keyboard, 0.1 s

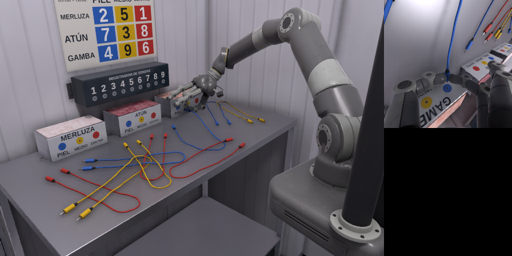R -30 428 1237, -63 75 -20, -55 -62 -57, 4, tips 0 -15 159, 30 99 175, 0 12 160, -30 95 176. Base. Camera 475, -1 39 92, 100 2 0

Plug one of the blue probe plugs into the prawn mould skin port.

> a6 w5 x4
